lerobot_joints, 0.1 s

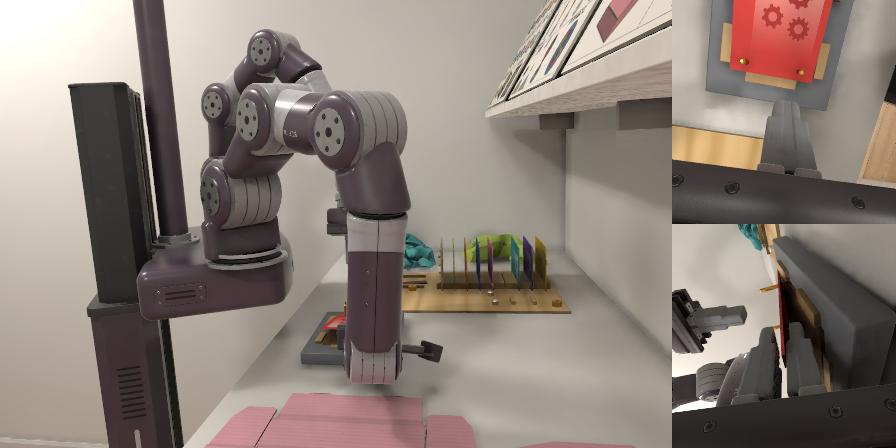R joints 64 49 37 101 -138 -74 -93, 241 -231 48, 25 95 -18, -8 -17 -98, 12. L joints -44 5 38 106 30 29 83, 265 -84 100, -11 -23 -97, -91 42 0, 0. Torso joints 659. Base. Camera 13 -1036 356, 22 96 -16, 97 -24 -6
{"right_j1.pos": 63.6, "right_j2.pos": 48.6, "right_j3.pos": 37.3, "right_j4.pos": 100.8, "right_j5.pos": -138.0, "right_j6.pos": -74.2, "right_j7.pos": -92.6, "right_grip.pos": 13, "left_j1.pos": -44.0, "left_j2.pos": 5.4, "left_j3.pos": 38.0, "left_j4.pos": 105.9, "left_j5.pos": 29.6, "left_j6.pos": 29.1, "left_j7.pos": 83.2, "left_grip.pos": 0, "t1.pos": 658.7, "forward.pos": 0.0, "left.pos": 0.0, "turn_left.pos": 0.0}

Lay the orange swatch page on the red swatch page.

{"right_j1.pos": 67.2, "right_j2.pos": 48.8, "right_j3.pos": 35.3, "right_j4.pos": 99.3, "right_j5.pos": -142.3, "right_j6.pos": -76.6, "right_j7.pos": -90.2, "right_grip.pos": 13, "left_j1.pos": -44.0, "left_j2.pos": 5.5, "left_j3.pos": 38.0, "left_j4.pos": 105.9, "left_j5.pos": 29.6, "left_j6.pos": 29.1, "left_j7.pos": 83.2, "left_grip.pos": 0, "t1.pos": 658.7, "forward.pos": 0.2, "left.pos": 0.0, "turn_left.pos": 0.0}
